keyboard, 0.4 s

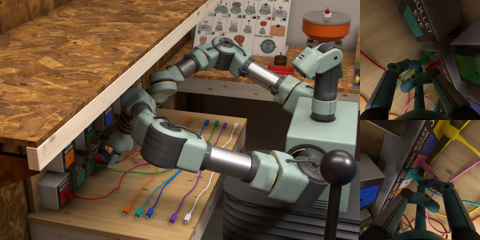R -183 805 1597, -53 84 13, 82 54 -20, 16, tips 0 28 100, 9 8 144, -5 6 145. L -234 805 1435, -49 86 15, -82 -51 25, 16, tips 0 -28 100, 6 -7 144, -8 -8 144. Base. Camera 846, 0 42 91, 100 1 0

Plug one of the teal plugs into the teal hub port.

R> a10 r1 w5 x11 thumb 0 0 1 index 1 -2 0 middle 0 -1 0 L> a10 r1 w3 x11 index 0 1 -1 middle 0 1 0
